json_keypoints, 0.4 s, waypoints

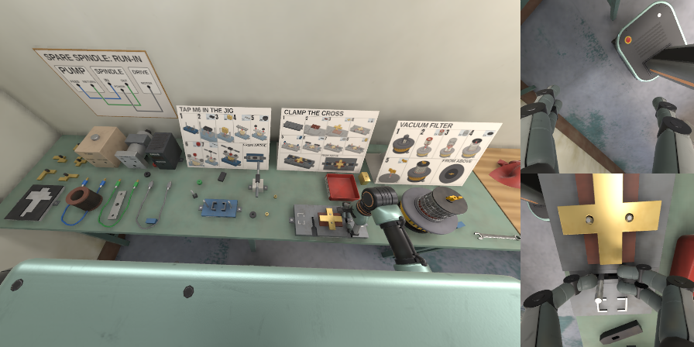R 352 -351 890, 0 0 -100, 100 -1 0, 24, tips 0 -21 130, 12 20 130, -12 20 131. L 108 330 832, 0 0 -100, -64 -77 0, 126, tips 0 75 145, 12 -74 147, -12 -74 147. Base. Camera 120 2 1609, 54 2 -84, 3 -100 0
{"right": {"points": [352.8, -351.0, 1010.0, 330.5, -351.1, 890.1, 374.3, -351.4, 889.9], "thumb": [0.0, -20.9, 129.7], "index": [11.5, 20.2, 130.3], "middle": [-11.5, 19.7, 130.6]}, "left": {"points": [108.2, 330.2, 952.2, 61.2, 274.2, 832.3, 155.0, 386.1, 832.2], "thumb": [0.0, 75.1, 145.5], "index": [11.5, -74.1, 146.5], "middle": [-11.5, -74.1, 146.5]}, "base": [0.0, 0.0, 0.000]}

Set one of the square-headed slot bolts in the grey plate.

{"right": {"points": [373.1, -350.9, 1010.6, 350.7, -351.0, 890.7, 394.6, -351.4, 890.5], "thumb": [0.0, -20.8, 129.7], "index": [11.5, 20.3, 130.3], "middle": [-11.5, 19.6, 130.7]}, "left": {"points": [108.0, 330.2, 952.2, 61.0, 274.1, 832.3, 154.9, 386.1, 832.2]}, "base": [0.0, -0.1, 0.000]}
